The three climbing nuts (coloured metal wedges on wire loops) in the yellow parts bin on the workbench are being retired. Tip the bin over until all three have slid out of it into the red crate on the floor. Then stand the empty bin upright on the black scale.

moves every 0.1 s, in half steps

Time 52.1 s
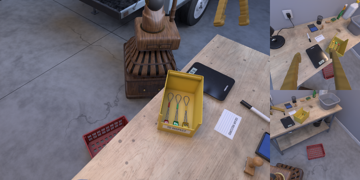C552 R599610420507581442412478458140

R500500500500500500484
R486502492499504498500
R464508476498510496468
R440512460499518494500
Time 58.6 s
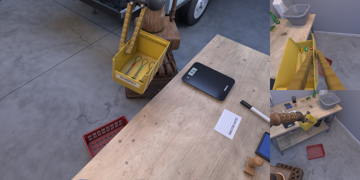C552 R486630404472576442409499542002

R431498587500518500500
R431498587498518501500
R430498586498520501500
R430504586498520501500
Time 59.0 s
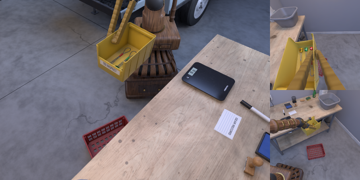C552 R471631423464575445415499553002

R433510586497520499500
R434516588499522498500
R436526587500524500500
R440540583502524499500
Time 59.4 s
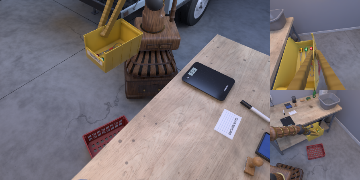C552 R457636441456574450425499566002

R446554577501522497500
R451566570503522496500
R462578560504524495500
R471590552506524494500
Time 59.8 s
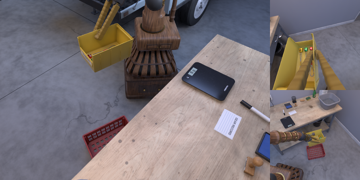C552 R447651455450577459436500577002

R482598542506522494500
R492604532506522494500
R501608522504522495500
R508608514502520495500
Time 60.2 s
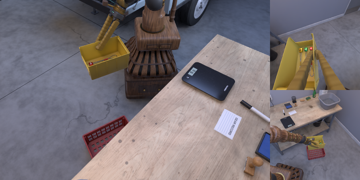C552 R446674462446579471450498587002

R512608509502520495500
R516606505502518495500
R519606501501518497500
R518606499499518498500
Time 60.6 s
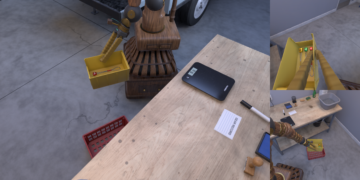C552 R449698463443580480464497593002

R520604498497516499500
R520604498497514499500
R519604497498514496500
R518604495498514496500
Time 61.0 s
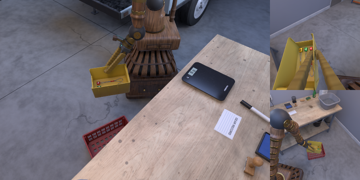C552 R453722462441580487475497597002

R518604495497512499500
R517604498497510499500
R516604496497510499500
R515604494497508499500
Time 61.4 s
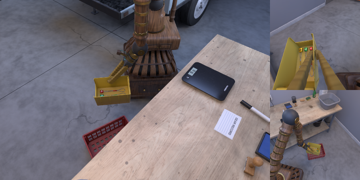C552 R456746461439579492484498599002

R515606494497508499500
R515606494496506497500
R512604493496504497500
R510600493
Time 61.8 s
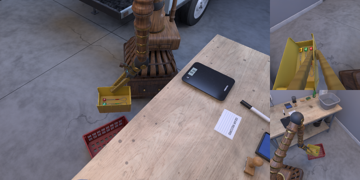C552 R459769460439579494489499599002

R509582495497500499500
R507556496496500500500
R504528498
hold
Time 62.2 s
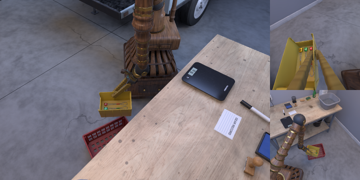C552 R459781459438579493489499599002

hold
hold
hold
hold
R489498504506496506500
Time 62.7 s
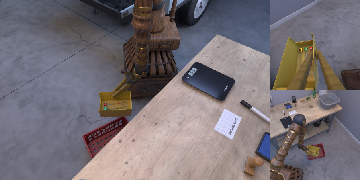C552 R459780459438578494488499599002

R475498509514490513500
R466500509520486516500
R463502507524486519500
R459504504525484521500
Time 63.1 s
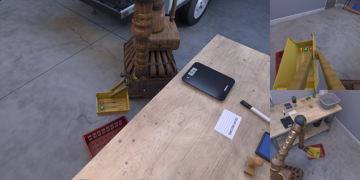C552 R451781461429571501480479596002

R462506500525484521500
R463510499525484521500
R466510496525484521500
R466514491525482521500
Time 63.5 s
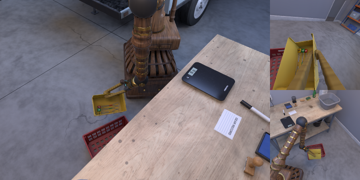C552 R443784461419559505474457586002

R468518488527482520500
R470520482528482521500
R472522479525484521500
R476524477525484521500
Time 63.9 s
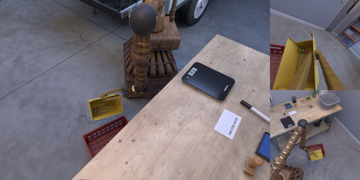C552 R436789457411545506473436572002

R477526474527482520500
R479526470527482520500
R482526467527482520500
R485524465528482521500
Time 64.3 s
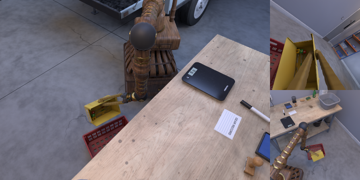C552 R432795450405531503475419553002

R488520461528484521500
R490518457527484520500
R491520455527482520500
R495524453527482520500
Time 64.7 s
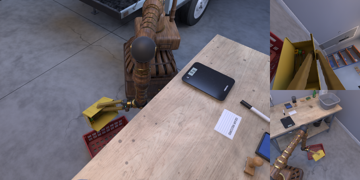C552 R430800441401516496483407532002

R498530451528482521500
R502538449528482521500
R505544447528482519500
R508546443528482519500
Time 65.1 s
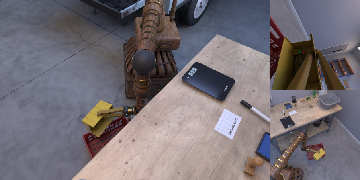C552 R430808429401503487495401510002

R510542442528480519500
R512526443528480519500
R514508442528482519500
R517496448526484518500
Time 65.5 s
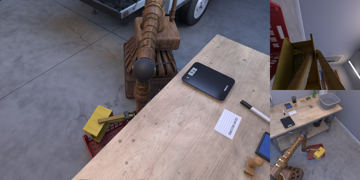C552 R433813417403493475510401490002

R517488452523486517500
R517488461522486515500
R518490465522488515500
R519492467519488515500
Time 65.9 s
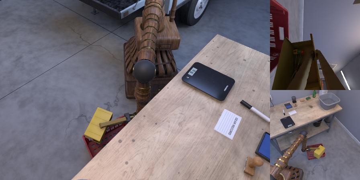C552 R437811409407488465522405476002

R517492468517490514500
R518494470517490514500
R518496470518490513500
R519498472518490513500
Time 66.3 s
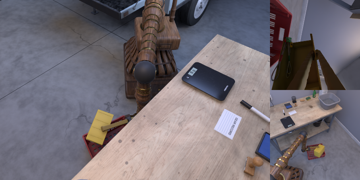C552 R441811402411485456532411466002

R519500472517490514500
R520502473517490514500
R520504473518490513500
R520504473517490511500
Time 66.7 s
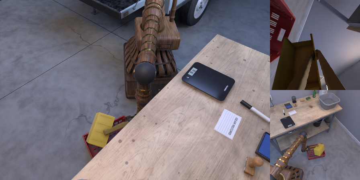C552 R445811396416483448542419458002

R520504473516490512500
R517504477516492512500
R515504482514494508500
R509502491507496505500
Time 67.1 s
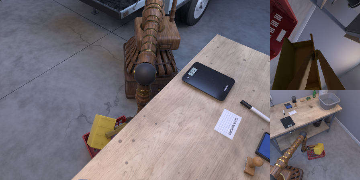C552 R449813391420483442549427453002

R503498496
R499498498502498504500
hold
hold
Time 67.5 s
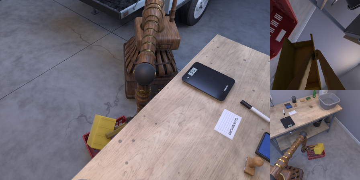C552 R449813391421483441551427453002

R501470502496504497500
R502440504491506491500
R501414506484508488500
R502398508479510486500
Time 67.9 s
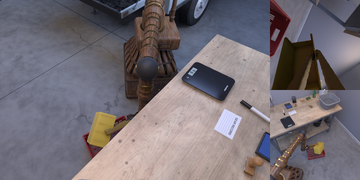C552 R449799392417484446542419459002

R503388510476512486500
R502388512478512485500
R500390516476510486500
R500392521476510486500
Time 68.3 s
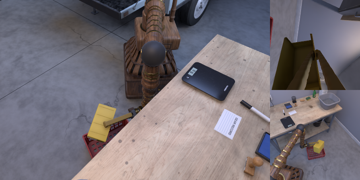C552 R449776396412487454528408471002

R501392522478508485500
R500392525478508485500
R497392529478508485500
R497392531477508483500
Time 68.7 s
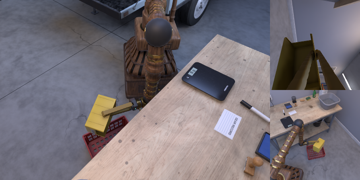C552 R449753401409493460514402486002

R498394533479506482500
R497396536479506482500
R496396539479506482500
R494398540480506479500
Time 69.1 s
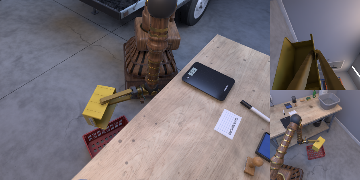C552 R448731409407502463498400502002

R493400542481506478500
R493404542482504480500
R493408542482504480500
R493412542482504480500
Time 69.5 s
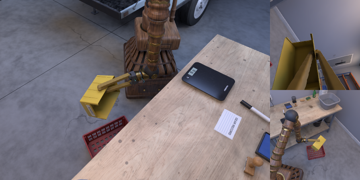C552 R447711419407513464481403516002

R492416541485504481500
R491420541487504480500
R491420541487504480500
R493424542489504479500
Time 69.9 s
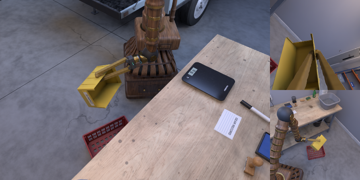C552 R445694428410524465466410526002

R493426542489504479500
R494426540489504479500
R498428538489504479500
R499428535489504479500
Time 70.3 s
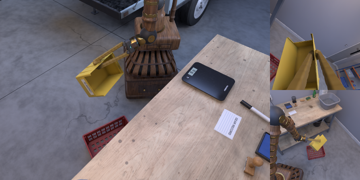C552 R444679436413535464453419535002

R506428531489504479500
R511428528489502479500
R515428528487502480500
R522428524488502477500
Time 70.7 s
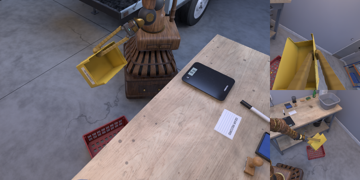C552 R447664442419545462441431543002

R528428519487502475500
R539428513485500472500
R554428507484498470500
R567434498485498467500
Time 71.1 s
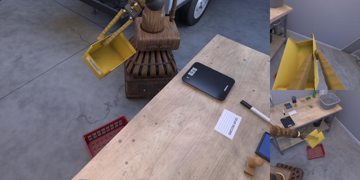C552 R457649445430557457429450549002

R577442487484498466500
R584454479485498465500
R589466472485498465500
R595476464485500465500
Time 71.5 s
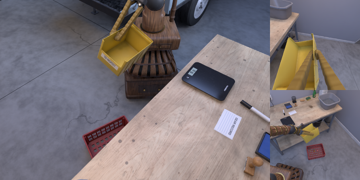C552 R476640440446568450419475553002

R600484462488500466500
R601490456492498468500
R600492454495496473500
R598490454498494480500
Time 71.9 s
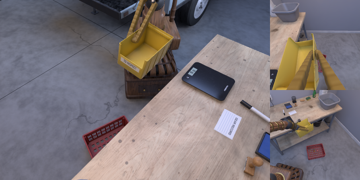C552 R498637431461575446416495554002

R598488454501490486500
R586488458503490489500
R567492468502492492500
R544494481
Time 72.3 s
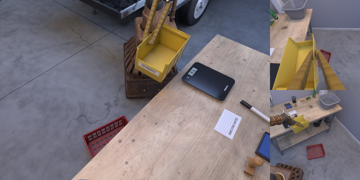C552 R514634423468578446413498549002

R519498492500496496500
hold
hold
hold
